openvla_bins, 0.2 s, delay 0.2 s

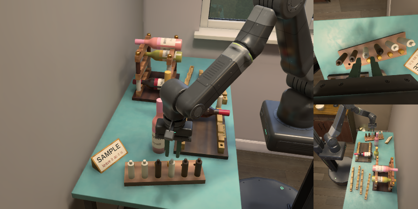R 52 158 898, -1 83 55, -99 -9 11, 24. Base. Camera 757, 1 -83 -55

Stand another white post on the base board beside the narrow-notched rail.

128 134 131 128 128 128 56 128 128 128
